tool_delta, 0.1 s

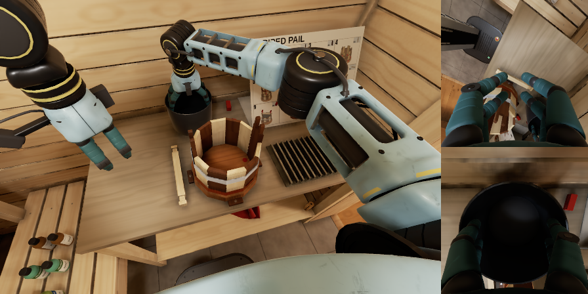R -106 427 496, -5 98 20, 97 0 26, 107, tips 18 -62 133, 19 61 133, -19 63 133, -19 -65 132. L -205 292 195, 0 100 -1, -71 0 70, 21, tips 18 18 131, 19 -18 131, -19 -19 131, -19 18 131. Base. Head -15 54. Camera 1362, 0 81 58, 100 0 0

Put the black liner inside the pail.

R505503433500500500505t501489495i500514494m500509496r500496499 L501500500t500500501i500500500m500500500r500500500 B500500500
